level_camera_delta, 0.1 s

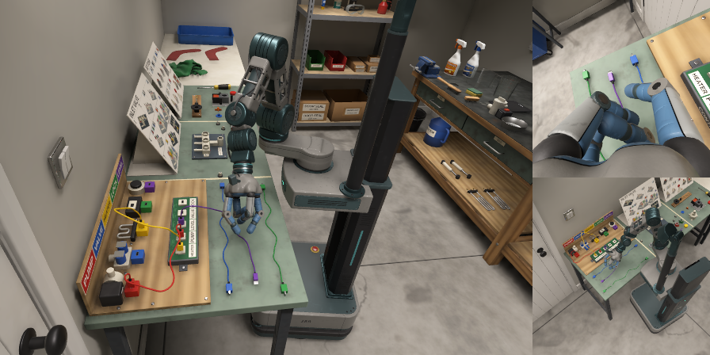R -10 716 712, 8 73 -68, -48 63 61, 0, tips 0 21 128, 20 0 157, 0 -19 96, -20 0 157. Base. Camera 834, 5 59 80, 100 -8 0

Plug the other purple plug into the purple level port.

R525535484505526477501t500507493i500500499m500495503r500500499
